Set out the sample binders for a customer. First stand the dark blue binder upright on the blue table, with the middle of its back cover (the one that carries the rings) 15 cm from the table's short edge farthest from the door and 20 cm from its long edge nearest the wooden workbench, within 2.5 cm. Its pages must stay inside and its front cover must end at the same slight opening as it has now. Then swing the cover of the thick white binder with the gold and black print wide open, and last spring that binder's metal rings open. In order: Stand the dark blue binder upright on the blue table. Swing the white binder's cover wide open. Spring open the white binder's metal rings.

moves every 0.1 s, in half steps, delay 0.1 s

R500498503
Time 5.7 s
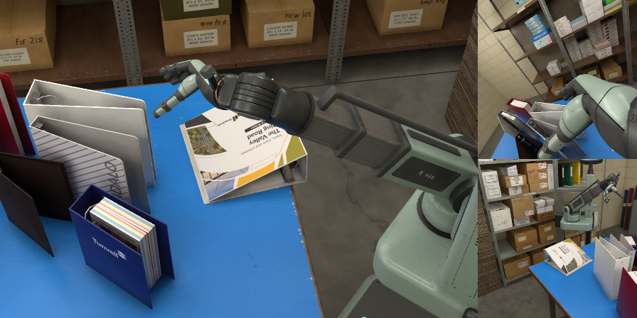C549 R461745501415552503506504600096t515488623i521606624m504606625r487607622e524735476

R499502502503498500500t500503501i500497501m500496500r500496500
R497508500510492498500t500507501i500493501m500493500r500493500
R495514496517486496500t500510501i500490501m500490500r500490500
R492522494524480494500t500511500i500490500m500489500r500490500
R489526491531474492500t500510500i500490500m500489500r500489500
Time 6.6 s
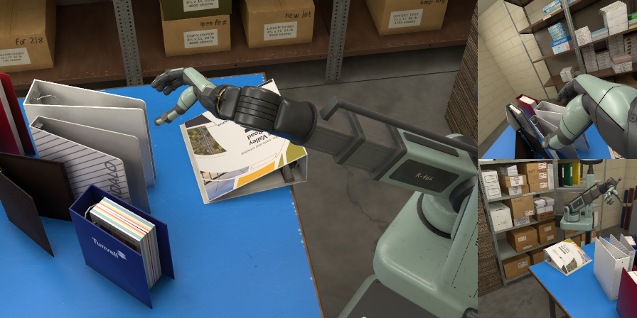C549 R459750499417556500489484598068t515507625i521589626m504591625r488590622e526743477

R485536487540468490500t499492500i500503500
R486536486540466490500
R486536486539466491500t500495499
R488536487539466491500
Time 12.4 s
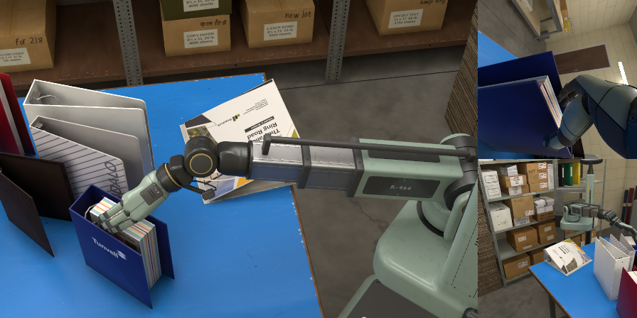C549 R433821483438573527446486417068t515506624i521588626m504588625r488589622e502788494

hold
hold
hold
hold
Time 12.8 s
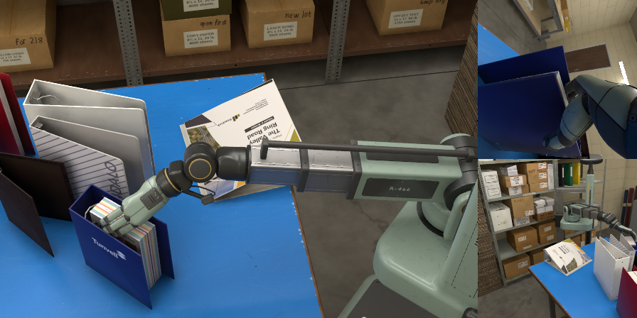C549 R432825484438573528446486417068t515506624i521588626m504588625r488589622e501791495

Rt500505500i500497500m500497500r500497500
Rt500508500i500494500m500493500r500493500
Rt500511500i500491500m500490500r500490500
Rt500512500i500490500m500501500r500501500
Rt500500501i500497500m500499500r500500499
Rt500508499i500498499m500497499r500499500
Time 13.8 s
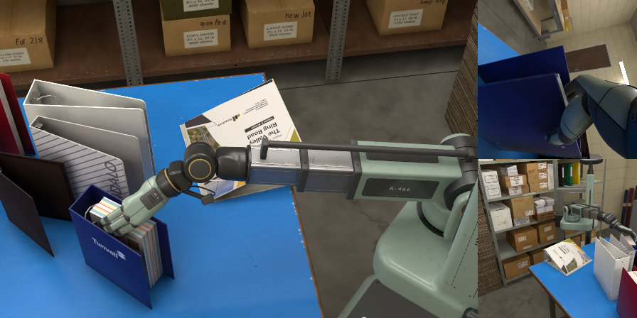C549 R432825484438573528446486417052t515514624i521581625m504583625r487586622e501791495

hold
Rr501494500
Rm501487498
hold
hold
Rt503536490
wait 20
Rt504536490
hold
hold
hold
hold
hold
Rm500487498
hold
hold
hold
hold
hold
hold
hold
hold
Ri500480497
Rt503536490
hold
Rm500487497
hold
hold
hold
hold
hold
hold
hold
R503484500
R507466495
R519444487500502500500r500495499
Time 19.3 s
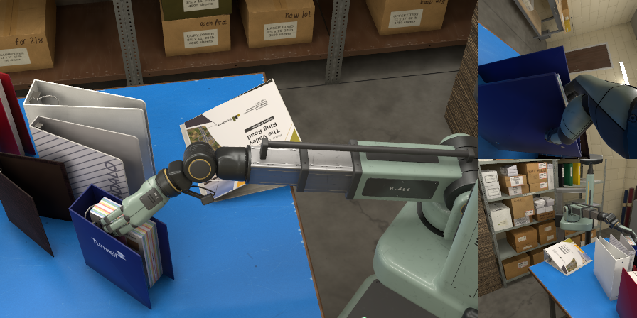C549 R432825484438574528446486417052t515515624i521580625m504583626r488585622e501791495

R533426476499506502500r500495499
R559432461499514502500t498537489m500489498r500495499
R582450446499522502500t496537489i499479496r500496500
R598470436499528502500
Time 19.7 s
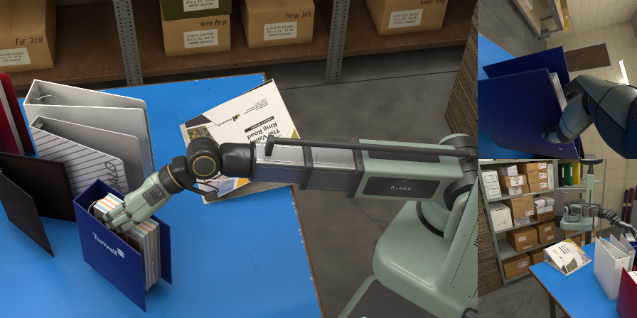C549 R436817481439574529444486418051t520514625i522580626m504581625r488582621e505785491

R604480436499532502500t495537489
R602484445499532502500
R594486457499532502500
R584488472499532502500t495537489
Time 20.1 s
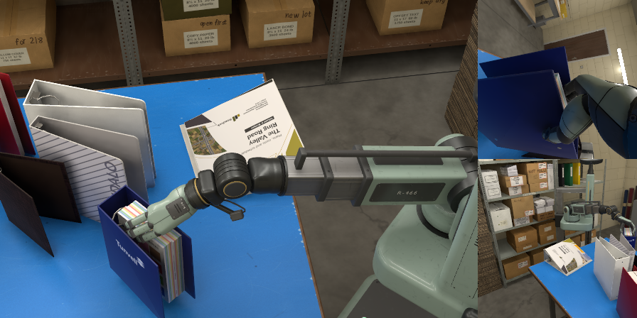C549 R450815471444574538432487428051t519515625i522580626m504582626r487582621e520783479

R574490487499532502500m500488497r501496500
R564492499499534502500
R559494508500534500500i498480496
R555494512500534500500t495537489
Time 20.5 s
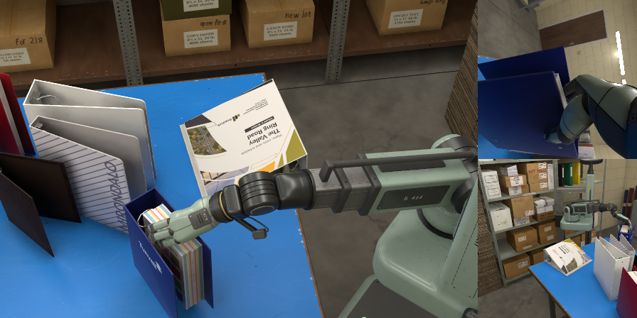C549 R463815468451574547421486440051t518515625i522580626m504582626r488582621e531784471

R554494517500532500500
R554494517500532500500
R554494517500532500500
R554494517500534500500
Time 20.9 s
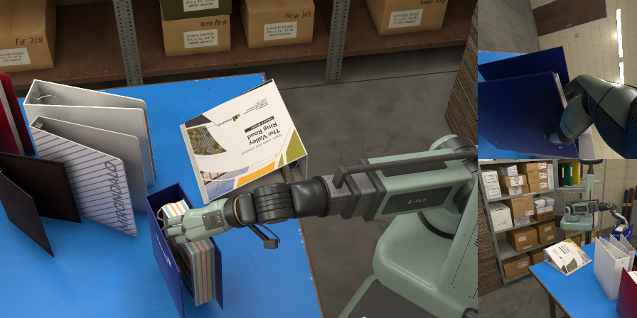C549 R471815471461574555412486455051t517515625i522580626m504582626r488583622e538784467

R552494515499534502500m500488497
R553494518499534502500
R551496517502532501500t496537489
R553496518500532500500
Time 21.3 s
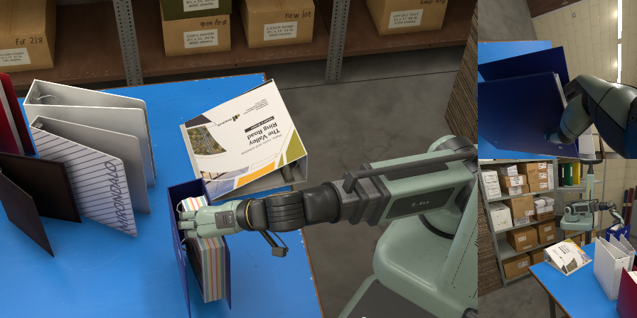C549 R479815473471574561405486471051t517515625i522580626m504582626r488583622e542785463

R551496517500532500500t495537489
R551494517500534500500
R551494517500534500500
R551496517500532500500
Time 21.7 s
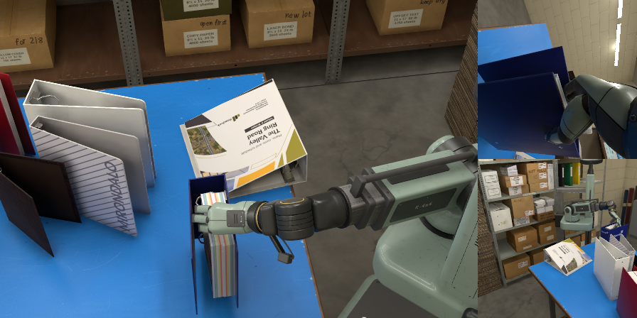C549 R487816476481574565402486488051t516515625i522580626m504582626r488583622e546785461

R548502517500530500500t497536489
R542518515500522500500
R532532511500516500500
R523540509
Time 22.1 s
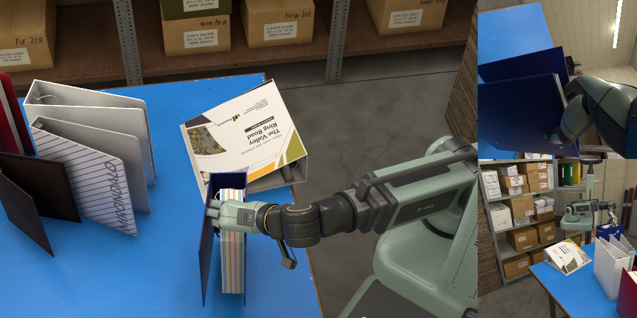C549 R495818479492574567401486503051t515514625i522580626m504582626r488583622e548786458

R516538506
R510526503
hold
hold
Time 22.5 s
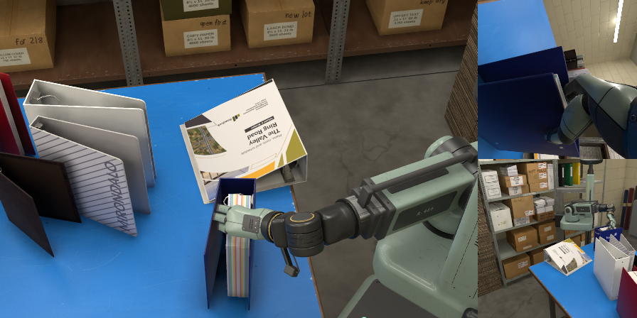C549 R498824480494574567401486507051t515515624i522580626m504582626r487583622e550792459

Rr502495500
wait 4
Rt500536489r501495499
hold
hold
Rt500536490r500494500
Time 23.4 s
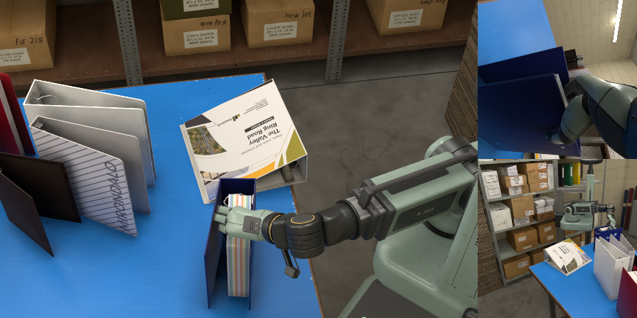C549 R498825480494574567401486507051t514515624i521580626m504583626r488585621e550792458

hold
Rt501536490
hold
hold
hold
hold
hold
Rt502536490
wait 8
Rt503536489
hold
hold
Rt503536490
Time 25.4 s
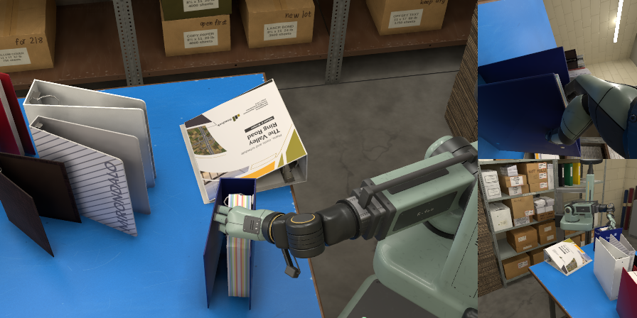C549 R498825480494574567401486507051t514515624i521580626m504583626r488585621e551792458

hold
hold
hold
hold
hold
Rr500495500
hold
hold
hold
hold
Rt504536489
hold
hold
hold
hold
Rt504536490
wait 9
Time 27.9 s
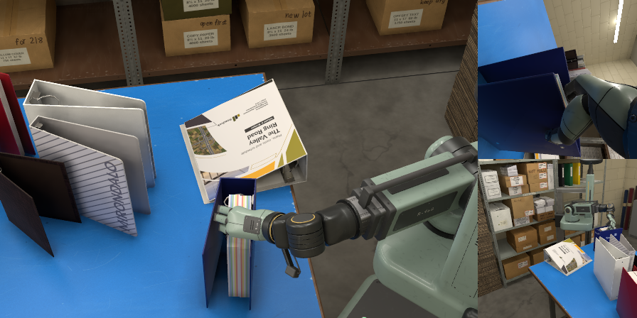C549 R498825480494574567401486507051t515515624i521580626m504583626r488585621e551792459

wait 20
Rt505536489
hold
hold
hold
hold
hold
hold
hold
Rr500495500
hold
hold
hold
hold
hold
hold
hold
hold
hold
hold
Rt504532492i499481497m501488498
Rt501515498i499492499m500495499r500498500
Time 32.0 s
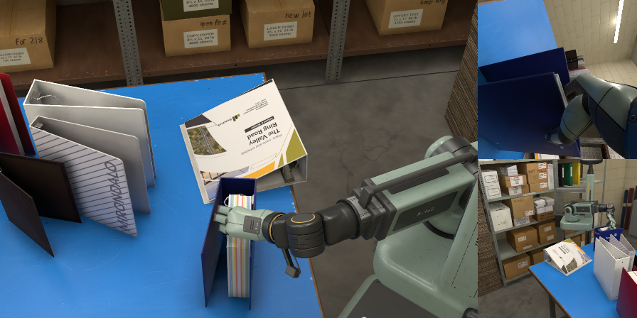C549 R498824480494574567401487507052t515515624i521580626m504583626r488585621e551792459

Rt500499500i500501500m499500500r500501500
Rm500501500
Rr500501500
Rt501500500i500501500m500501500r500501500
Rt500499500i500501500m500502500r500502500
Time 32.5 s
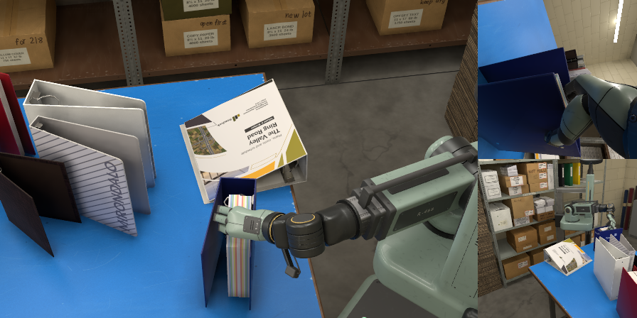C549 R498825480494574567401486507056t515512624i521582626m504585626r487586621e551792458

Rt500495500i500505500m500505500r500506500
R500498503t500493500i500506500m500506500
R500484500t500496500m500503500r500503500
R500462497t500499500i499500500m500500499r500499500
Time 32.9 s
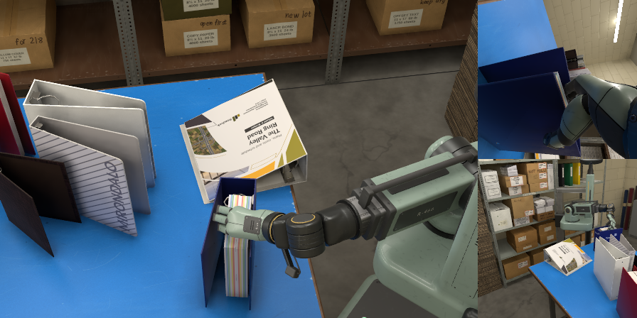C549 R498825480495574567401486507067t515507624i521588626m504590626r487592622e551792458

R499436492t500502500i500497500m500497500r500498500
R501416490i500496500m500497500r500497500
R505412507494506498500m500497500
R514420533484514494500m500497500r500497500
